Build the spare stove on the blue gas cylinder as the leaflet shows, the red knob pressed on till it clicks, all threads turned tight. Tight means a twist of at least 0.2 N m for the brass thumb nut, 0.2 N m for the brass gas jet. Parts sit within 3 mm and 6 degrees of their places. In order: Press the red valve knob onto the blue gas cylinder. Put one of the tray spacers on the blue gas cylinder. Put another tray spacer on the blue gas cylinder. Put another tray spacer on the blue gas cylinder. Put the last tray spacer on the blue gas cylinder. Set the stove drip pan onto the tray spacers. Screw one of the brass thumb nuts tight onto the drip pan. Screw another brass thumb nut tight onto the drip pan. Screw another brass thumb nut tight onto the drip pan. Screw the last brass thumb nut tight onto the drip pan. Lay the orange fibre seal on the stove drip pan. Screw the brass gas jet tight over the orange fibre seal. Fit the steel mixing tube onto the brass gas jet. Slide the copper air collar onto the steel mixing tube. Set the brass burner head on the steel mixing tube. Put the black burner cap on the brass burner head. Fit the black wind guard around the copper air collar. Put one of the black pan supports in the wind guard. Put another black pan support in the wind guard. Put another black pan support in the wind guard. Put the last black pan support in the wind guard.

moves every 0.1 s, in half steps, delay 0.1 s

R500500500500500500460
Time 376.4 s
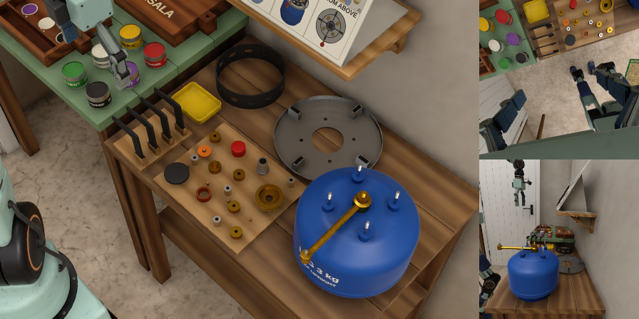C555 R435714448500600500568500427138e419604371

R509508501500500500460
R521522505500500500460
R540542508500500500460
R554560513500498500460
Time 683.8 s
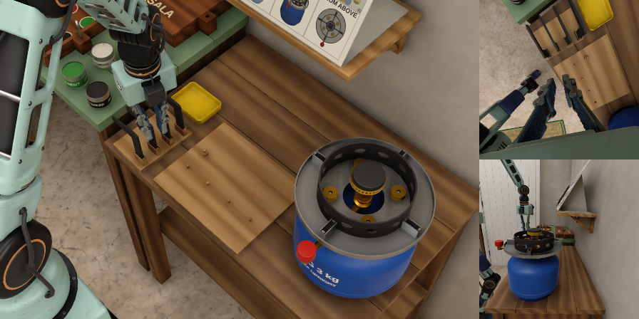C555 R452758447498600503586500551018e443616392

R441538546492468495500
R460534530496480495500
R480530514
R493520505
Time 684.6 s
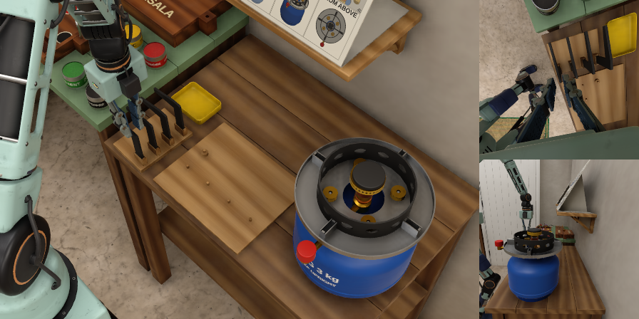C555 R441768456502600498574500567018e437625408

R501508502
R499520503500498500500
R501534502
R501542502
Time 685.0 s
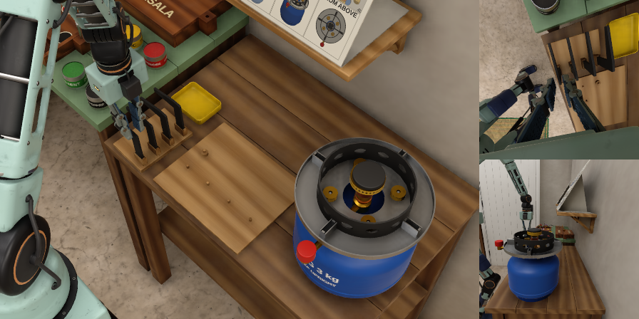C555 R441771456502600498573500568018e438626409

R500538500
R500528500
R500516500
hold
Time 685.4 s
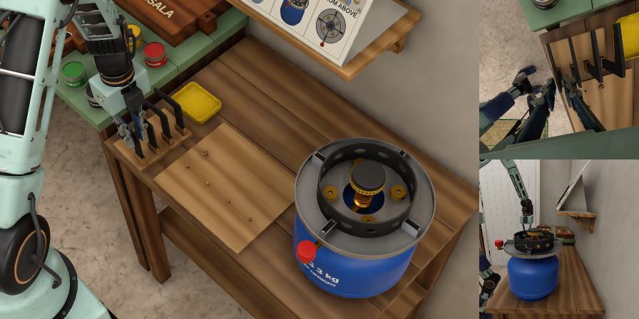C555 R441778456502600497573501568018e438631414

hold
R500500500502500499482
hold
hold
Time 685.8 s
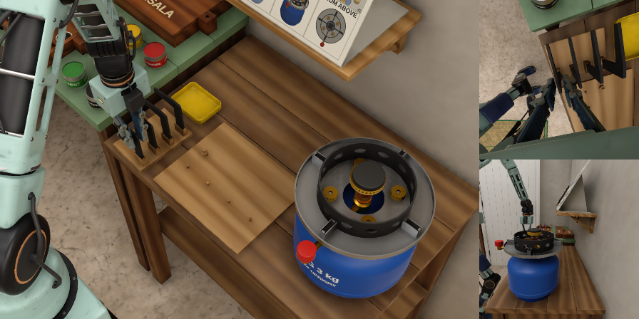C555 R441779456502600498573500568015e438632414

hold
hold
hold
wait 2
R500492500
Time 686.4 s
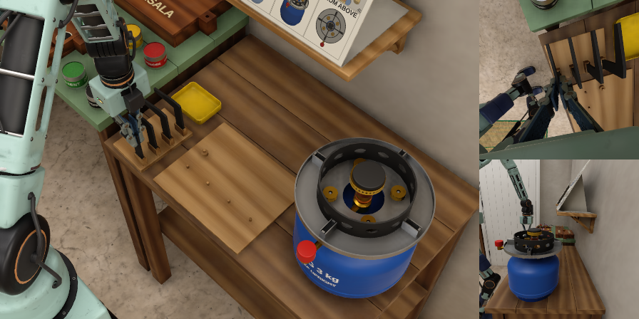C555 R441779456502600498573500568004e438632414

R500482500
R498472501
R498466501
R502456499
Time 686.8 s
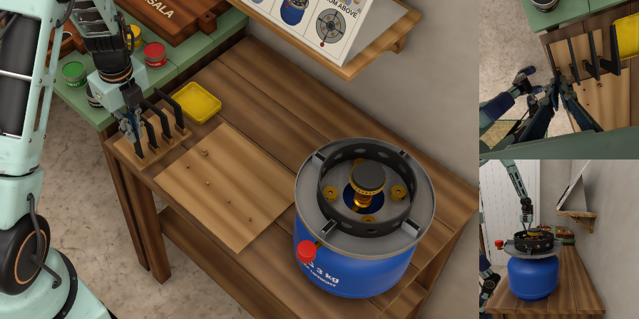C555 R441773456502600498573499568004e437628411

R506446498
R514426492
R523406487
R530394482
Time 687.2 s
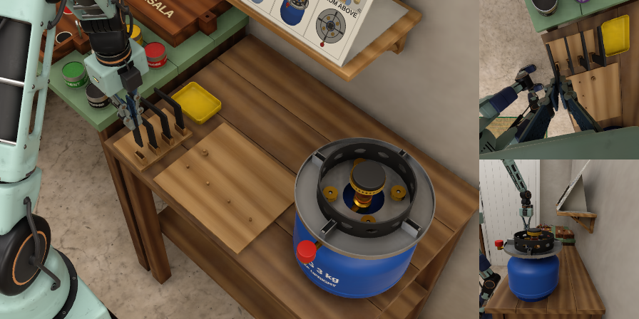C555 R443760456502600499573499568004e438622404

R531396480498498501500
R531396482
R534398483
R539398479
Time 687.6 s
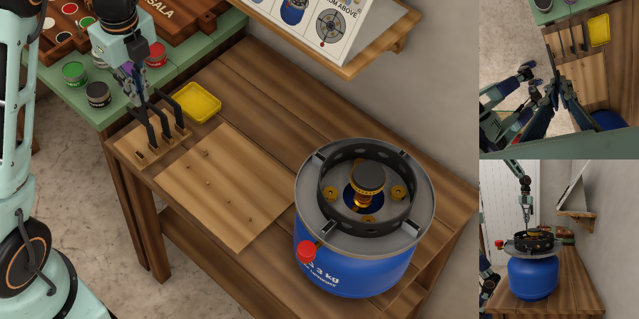C555 R450737451502600499573500569004e437611387

R544402475501500502500
R552412469
R562420466
R574430459498498501500
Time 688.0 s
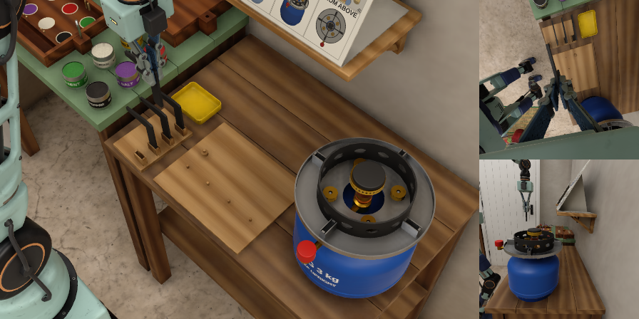C555 R460717445501600500573500569004e433606374

R581442454
R588460449
R591474448
R595486446
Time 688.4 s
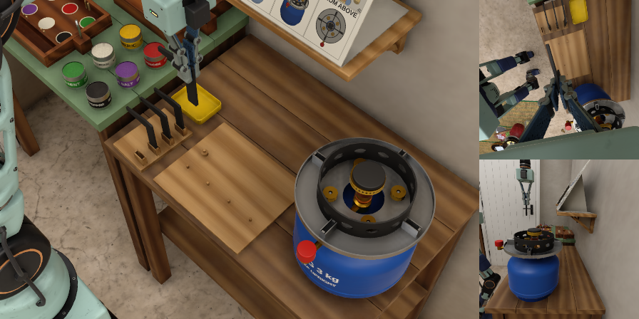C555 R478705435500600499572501569004e433604367

R596494444
R596498444500498500500
R596500444
R595500446
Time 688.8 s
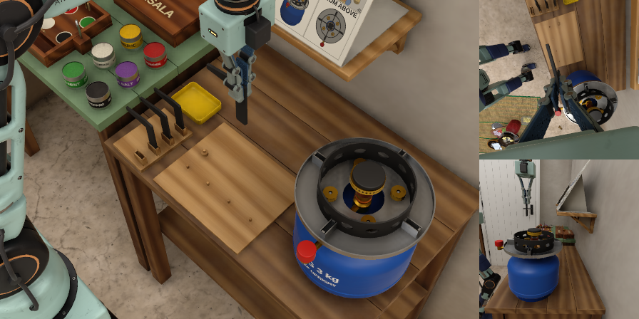C555 R500704423499600500571501570004e438605366

R593500445
R594500445
R594500445
R594500445502498499500
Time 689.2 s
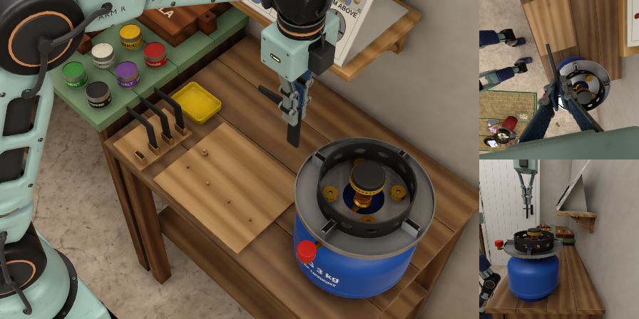C555 R520704410499600500571501570004e447608366

R594500445
R597500446
R596502444
R596506444
